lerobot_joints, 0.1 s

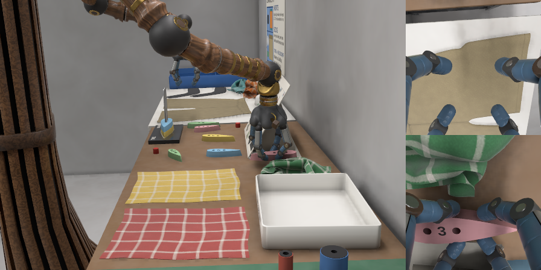R joints 45 38 -85 66 44 -71 -96, 679 -241 40, 3 8 -100, -51 86 6, 44, tips 0 -38 177, 25 -5 176, -5 26 176, -36 6 177. L joints 74 60 -97 79 61 -78 33, 631 565 197, 0 0 -100, -92 -39 0, 86, tips 0 53 179, 52 0 178, 0 -53 179, -52 0 178. Torso joints 638. Base. Camera 3 -1629 522, 29 92 -26, 95 -31 -4
{"right_j1.pos": 45.3, "right_j2.pos": 38.3, "right_j3.pos": -85.4, "right_j4.pos": 66.1, "right_j5.pos": 43.6, "right_j6.pos": -70.6, "right_j7.pos": -96.0, "right_grip.pos": 23, "right_thumb_x.pos": 0.0, "right_thumb_y.pos": -38.4, "right_thumb_z.pos": 177.4, "right_index_x.pos": 25.3, "right_index_y.pos": -4.9, "right_index_z.pos": 176.4, "right_middle_x.pos": -4.6, "right_middle_y.pos": 25.5, "right_middle_z.pos": 176.2, "right_ring_x.pos": -36.4, "right_ring_y.pos": 5.6, "right_ring_z.pos": 176.6, "left_j1.pos": 73.9, "left_j2.pos": 59.8, "left_j3.pos": -97.3, "left_j4.pos": 79.0, "left_j5.pos": 61.3, "left_j6.pos": -78.2, "left_j7.pos": 33.0, "left_grip.pos": 44, "left_thumb_x.pos": 0.0, "left_thumb_y.pos": 52.8, "left_thumb_z.pos": 179.1, "left_index_x.pos": 52.4, "left_index_y.pos": 0.1, "left_index_z.pos": 178.4, "left_middle_x.pos": -0.5, "left_middle_y.pos": -53.0, "left_middle_z.pos": 179.2, "left_ring_x.pos": -52.2, "left_ring_y.pos": -0.1, "left_ring_z.pos": 178.4, "t1.pos": 638.3, "forward.pos": 0.0, "left.pos": 0.0, "turn_left.pos": 0.0}

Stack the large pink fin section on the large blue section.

{"right_j1.pos": 49.5, "right_j2.pos": 38.4, "right_j3.pos": -87.0, "right_j4.pos": 71.7, "right_j5.pos": 43.0, "right_j6.pos": -74.0, "right_j7.pos": -95.6, "right_grip.pos": 15, "right_thumb_x.pos": 0.0, "right_thumb_y.pos": -26.5, "right_thumb_z.pos": 171.9, "right_index_x.pos": 10.2, "right_index_y.pos": 10.6, "right_index_z.pos": 168.2, "right_middle_x.pos": 9.3, "right_middle_y.pos": 11.4, "right_middle_z.pos": 169.3, "right_ring_x.pos": -22.2, "right_ring_y.pos": -11.3, "right_ring_z.pos": 170.3, "left_j1.pos": 73.9, "left_j2.pos": 60.2, "left_j3.pos": -97.7, "left_j4.pos": 79.0, "left_j5.pos": 61.7, "left_j6.pos": -77.9, "left_j7.pos": 33.2, "left_grip.pos": 44, "left_thumb_x.pos": 0.0, "left_thumb_y.pos": 52.8, "left_thumb_z.pos": 179.1, "left_index_x.pos": 52.4, "left_index_y.pos": 0.0, "left_index_z.pos": 178.4, "left_middle_x.pos": -0.5, "left_middle_y.pos": -52.8, "left_middle_z.pos": 179.2, "left_ring_x.pos": -52.3, "left_ring_y.pos": 0.0, "left_ring_z.pos": 178.3, "t1.pos": 638.5, "forward.pos": 0.0, "left.pos": 0.0, "turn_left.pos": 0.0}
